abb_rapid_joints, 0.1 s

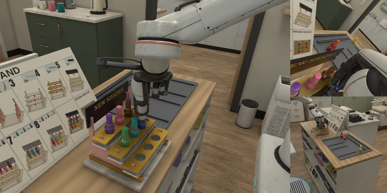R joints -35 10 107 -66 88 86, 542 159 140, 1 -3 -100, 46 -88 3, 12, tips 21 49 176, 34 81 178, 9 83 177, -15 61 79, -31 60 72. Torso joints 450. Base. Camera 299 673 509, 36 -79 -49, -90 -44 4
MoveAbsJ [-34.5,9.5,106.6,-66.1,88.3,85.8], vmax, fine, tool0;
g_MoveTo 11.7;
Set_thumb [21.2,49.0,176.4];
Set_index [33.9,80.8,177.9];
Set_middle [9.1,83.2,177.3];
Set_ring [-14.7,61.4,79.4];
Set_little [-31.2,59.5,72.1];
Set_torso [450.0];
Set_base [0.0,0.0,0.0];

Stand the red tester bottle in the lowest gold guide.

MoveAbsJ [-34.6,9.0,105.8,-66.4,89.6,84.5], vmax, fine, tool0;
g_MoveTo 17.6;
Set_thumb [21.3,46.0,176.4];
Set_index [33.9,86.2,177.9];
Set_middle [9.1,86.1,177.3];
Set_ring [-14.3,59.4,82.9];
Set_little [-31.2,58.0,75.6];
Set_base [-0.1,-0.1,0.0];
